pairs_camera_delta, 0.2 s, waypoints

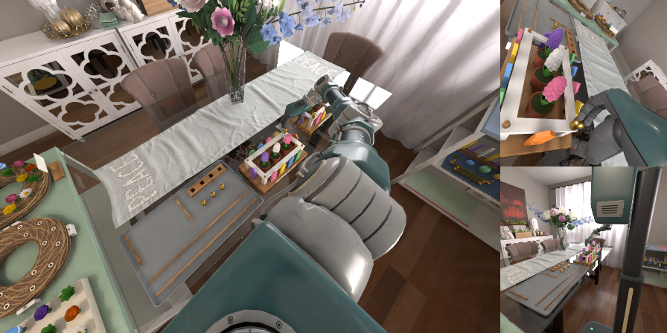R 199 -203 831, -7 49 87, -98 15 -16, 28, tips 15 25 124, 23 67 124, 6 67 124, -10 41 65, -22 40 58. Base. Head -46 60. Camera 755, 0 -50 -87

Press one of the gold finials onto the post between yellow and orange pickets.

position x=+2 y=+6 z=+6 rotation rx=-0.3 ry=+1.0 rz=-0.6 grip=+3 thumb thumb_x=+0 thumb_y=+0 thumb_z=+0 index index_x=+1 index_y=+2 index_z=+2 middle middle_x=+0 middle_y=+3 middle_z=+1 ring ring_x=+0 ring_y=+0 ring_z=+1 little little_x=+0 little_y=+0 little_z=+0 | base forward=+0 left=+0 turn_left=+0.0
